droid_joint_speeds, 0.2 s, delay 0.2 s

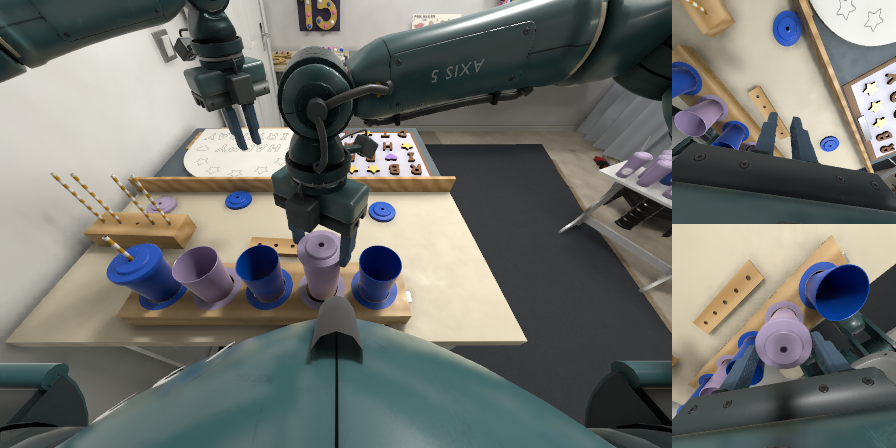R joints 115 13 -98 111 -65 77 -56, 312 24 1018, -5 3 -100, -50 -87 0, 73. L joints 112 33 -96 81 108 -97 94, 515 169 1084, 0 -1 -100, 71 -70 1, 19. Torso joints 370. Base. Head 0 48. Camera 108 0 1296, 67 0 -74, 0 -100 0

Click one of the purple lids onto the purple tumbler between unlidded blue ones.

[0.00, 0.00, 0.00, 0.00, 0.00, 0.00, 0.00, 0.42, 0.00, 0.00, 0.00, 0.00, 0.00, 0.00, 0.00, 0.82, 0.000, 0.000, 0.000, 0.00, 0.00, 0.00]
